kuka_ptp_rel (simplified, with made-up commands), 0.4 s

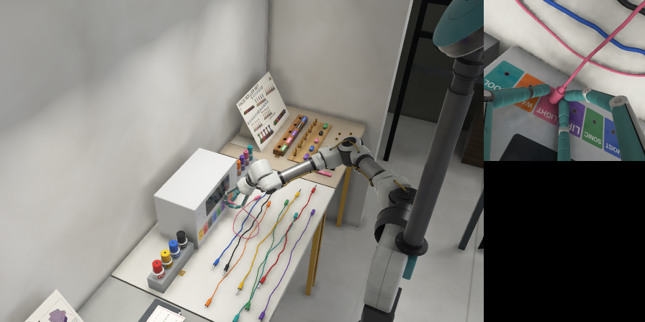R joints 81 51 -103 92 56 -48 -36, 749 -314 921, 52 3 -85, -6 100 0, 16, tips 0 -29 198, 6 3 199, -6 3 200. Torso joints 430. Base. Camera -9 978 2341, 37 -69 -62, -88 -47 0

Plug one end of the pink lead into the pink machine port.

PTP_REL {A1 0.91, A2 1.39, A3 0.28, A4 2.42, A5 0.07, A6 -1.31, A7 0.33}
GRIP(15.0)
SET_middle({middle_x 1.0, middle_y 3.3, middle_z -2.8})
